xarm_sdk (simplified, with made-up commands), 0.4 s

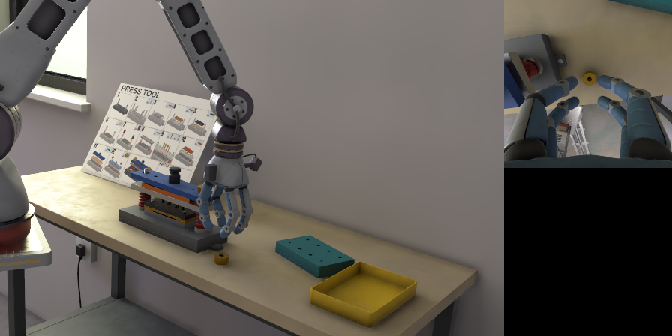R 729 -109 880, 0 0 -100, 29 -96 0, 29, tips 18 -23 146, 18 23 146, -18 23 146, -18 -23 146. Camera 214 -1160 1308, 46 85 -25, 89 -46 8
arm.set_servo_cartesian([729.2, -108.5, 880.3, 179.8, 0.1, 16.8])
arm.set_gripper_position(197)
arm.move_thumb(18.2, -22.6, 146.4)
arm.move_index(18.4, 22.5, 146.4)
arm.move_middle(-18.4, 23.0, 146.2)
arm.move_ring(-18.4, -22.6, 146.4)

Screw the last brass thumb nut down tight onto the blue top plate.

arm.set_servo_cartesian([729.5, -112.2, 840.5, 180.0, 0.2, 35.7])
arm.set_gripper_position(199)
arm.move_thumb(18.3, -23.0, 146.7)
arm.move_index(18.4, 22.5, 146.3)
arm.move_middle(-18.4, 23.6, 146.0)
arm.move_ring(-18.4, -22.4, 147.1)
